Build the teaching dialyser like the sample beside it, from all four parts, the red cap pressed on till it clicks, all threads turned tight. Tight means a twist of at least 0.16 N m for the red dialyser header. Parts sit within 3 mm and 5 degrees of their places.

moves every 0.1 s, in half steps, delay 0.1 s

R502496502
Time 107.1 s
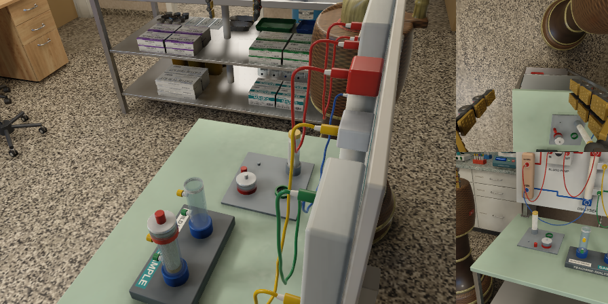C538 R499607555501600500596499470132e583484586

B502497504
B506489515
B512478531
B518467546
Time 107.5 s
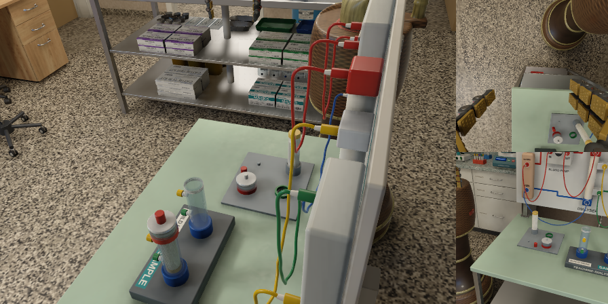C538 R498606552501600500596499473132e581485585

B523458559
B528451568
B531446575
B532444578
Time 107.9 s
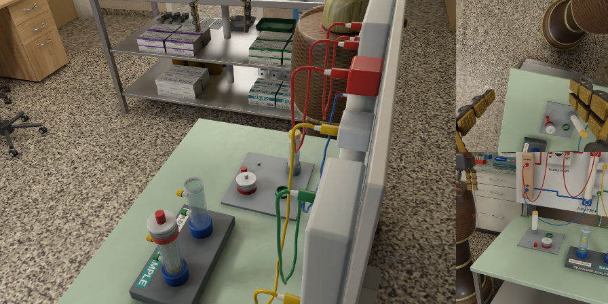C538 R488607528501600500599499489132e567485575

B532445577
B530449572
B526455564
B521463553
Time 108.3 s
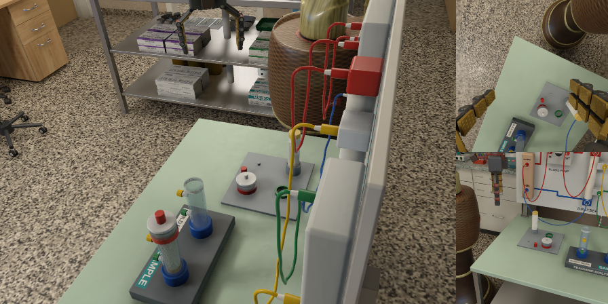C538 R483607495501600501599499511132e550484559

B516472539
B509483524
hold
hold
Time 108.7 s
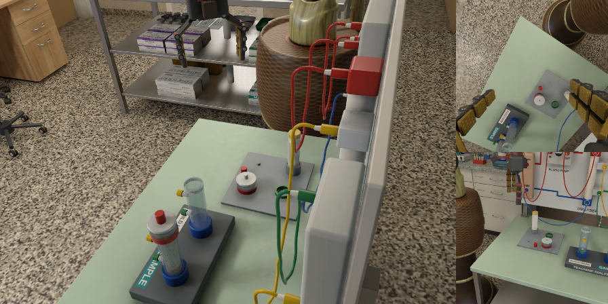C538 R483607480501600501598499520132e543484549

hold
hold
hold
R498500498
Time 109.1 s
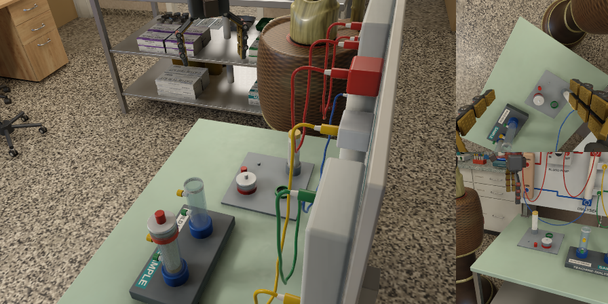C538 R484607481501600501598499520132e543484548

hold
hold
R529508491500500500460
R558520474500500500460
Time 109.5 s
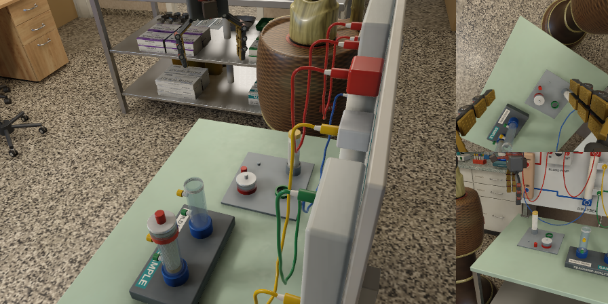C538 R484607481501600501598499520132e543484548

R582532458500500500460
R592536453
R596540454
R596542454498500498460
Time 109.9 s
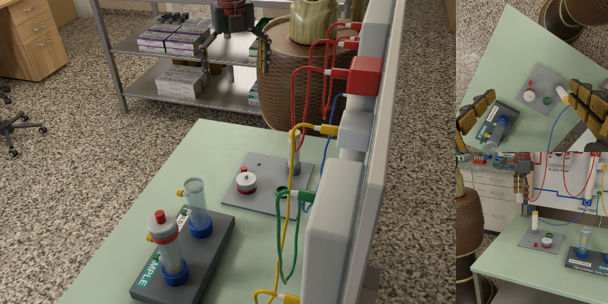C538 R497613473500600502598499520131e546485545

R594542454496500498460
R594544454496498498460
R594546456498498498460
R590548457498500498460
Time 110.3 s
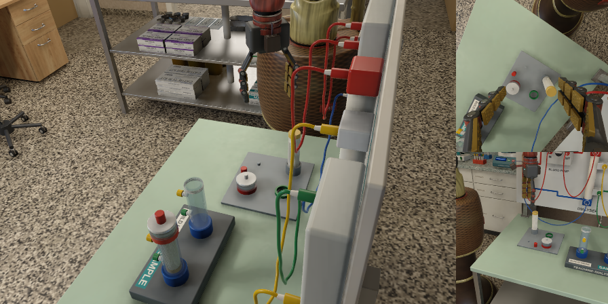C538 R518624462500600501598500520095e549488538

R579548462498500498460
R561548472
R537540484
R516532494498500500500
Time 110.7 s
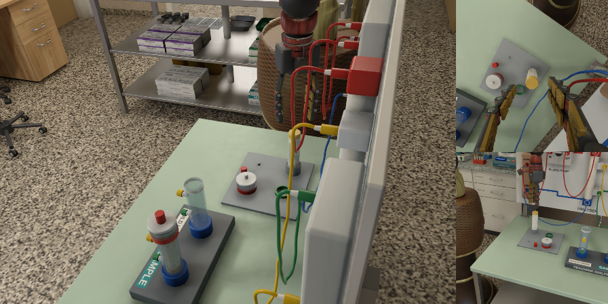C538 R533634455500600501598500520058e552492529

R504518500
hold
hold
hold
hold
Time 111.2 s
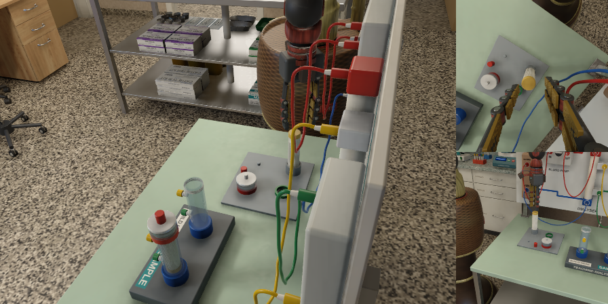C538 R534637454500600500598500520050e553494526

R500496502
R500494504
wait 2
R500496502
hold
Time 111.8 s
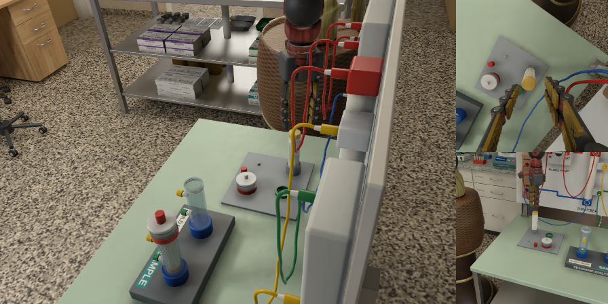C538 R534637454500600500598500520050e553493526

hold
R494516503
R490536501
R490542503
R496530500
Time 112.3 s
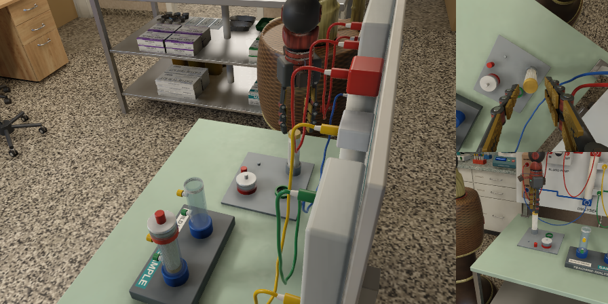C538 R533642454500600500598500520050e552495524

R500514504
hold
R502498504
R502496502500500500477
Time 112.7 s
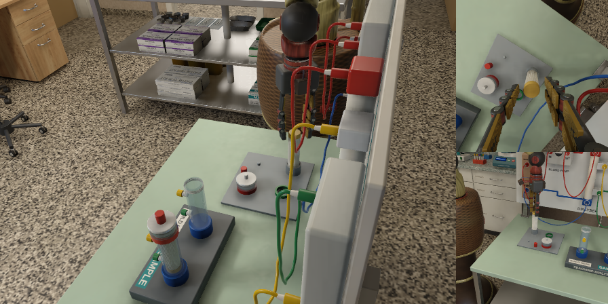C538 R532645454500600500598500520050e551497521

hold
hold
hold
hold
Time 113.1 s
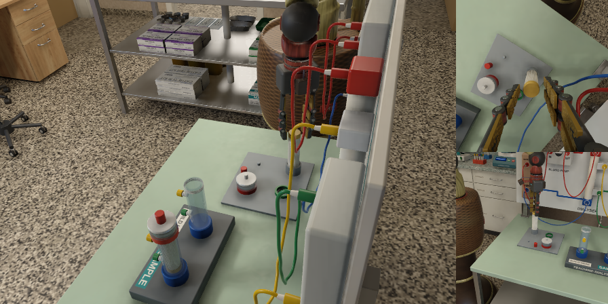C538 R532645454500600500598500520044e551497521

hold
hold
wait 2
R500498502500500500495
hold
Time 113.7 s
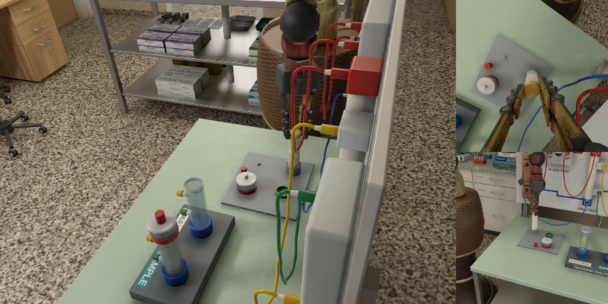C538 R532645454500600500598500520030e551497521

hold
hold
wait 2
R500468502
R500438500
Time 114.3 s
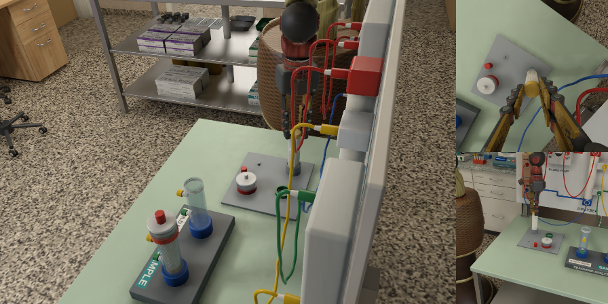C538 R532645454500600501598500520030e551497521

R491420493498500500500
R478426484
R454430464
R436432446
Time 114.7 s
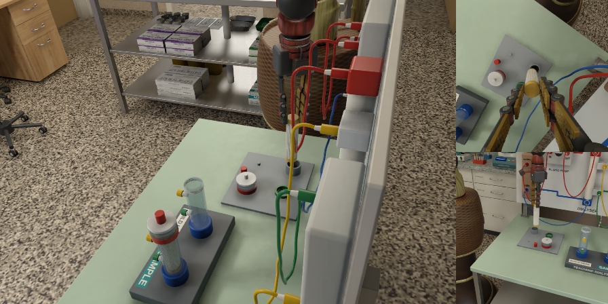C538 R529631452500600500598500520030e552492527

R425436437
R423440435
R423442437
R423442437
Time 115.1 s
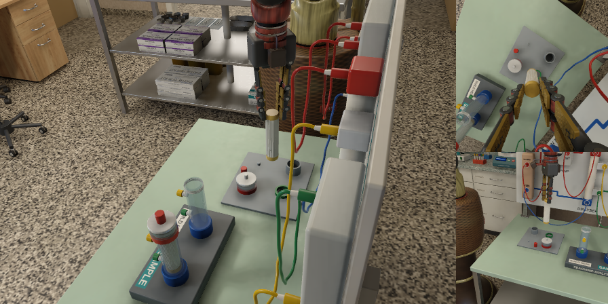C538 R514619439501600500598499520030e546494523

R425444437
R423446435
R423448435
R421448434
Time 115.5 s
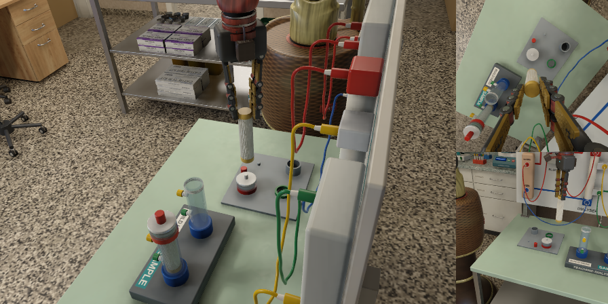C538 R498608425501600500598499520030e539498515

R423450435
R423454435
R428462439
R432468443
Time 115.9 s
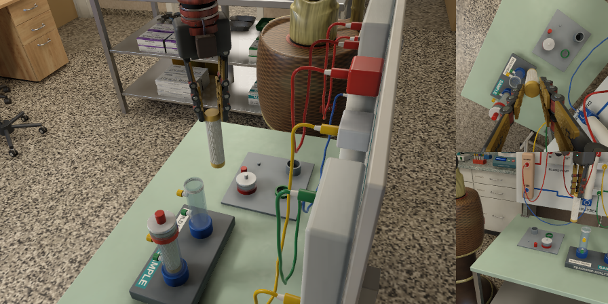C538 R482599412501600500598499520030e530508505

R445482453
R458496466
R478510484
R494514497
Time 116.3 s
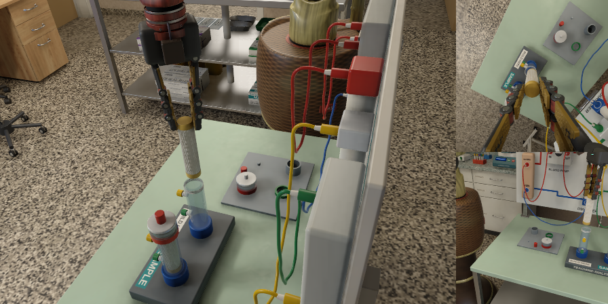C538 R471597402501600500598499520030e522520495

hold
R504500504
hold
hold
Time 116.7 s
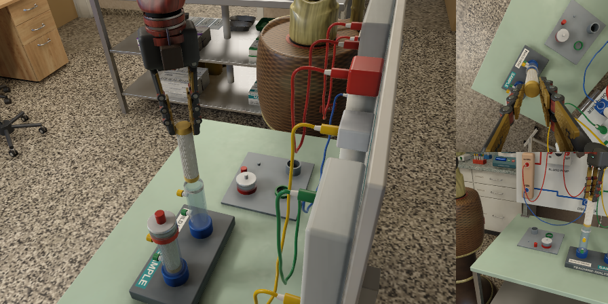C538 R471599402500600500598500520030e522521495

hold
R502498504
R503502506
R505504506
